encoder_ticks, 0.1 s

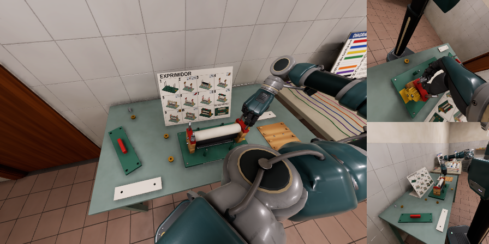R joints 76 126 -87 103 130 -96 -114, 148 -495 190, 0 0 -100, 0 100 0, 10, tips 15 31 124, 24 57 126, 7 55 125, -10 43 56, -22 42 51. Torso joints 693. Base. Head -43 52. Camera 105 -57 608, 46 -42 -78, -68 -73 0
2914,3482,1061,3221,3522,959,748,10,15,31,124,24,57,126,7,55,125,-10,43,56,-22,42,51,693,0,0,2048,1559,2635

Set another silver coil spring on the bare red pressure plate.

2917,3475,1025,3219,3512,987,731,0,16,43,121,23,51,124,6,48,122,-10,43,56,-22,42,51,693,0,0,2048,1559,2634
